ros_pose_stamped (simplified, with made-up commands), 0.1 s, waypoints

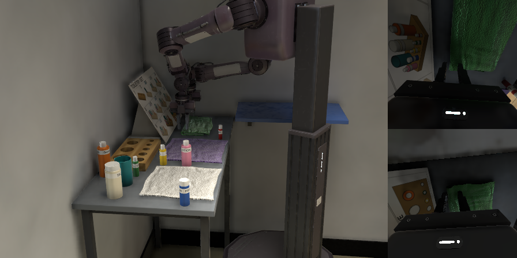R 572 -100 38, 2 -4 -100, -88 -48 0, 26. L 472 82 38, 1 0 -100, -87 -49 0, 26. Base. Camera -766 1599 688, 58 -75 -32, -80 -61 -2
right_pose: {position: {x: 0.5719, y: -0.1004, z: 0.0377}, orientation: {x: 0.861, y: -0.508, z: 0.021, w: 0.012}}
right_gripper: {position: 0.0257}
left_pose: {position: {x: 0.4722, y: 0.0824, z: 0.0377}, orientation: {x: -0.862, y: 0.506, z: -0.003, w: 0.000}}
left_gripper: {position: 0.0261}
base: {forward: 0.0000, left: 0.0000, turn_left: 0.000}

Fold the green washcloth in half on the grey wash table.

right_pose: {position: {x: 0.5666, y: -0.1041, z: 0.0387}, orientation: {x: 0.861, y: -0.508, z: 0.024, w: 0.012}}
left_pose: {position: {x: 0.4667, y: 0.0784, z: 0.0399}, orientation: {x: -0.861, y: 0.509, z: -0.004, w: 0.000}}
base: {forward: 0.0002, left: -0.0002, turn_left: 0.000}
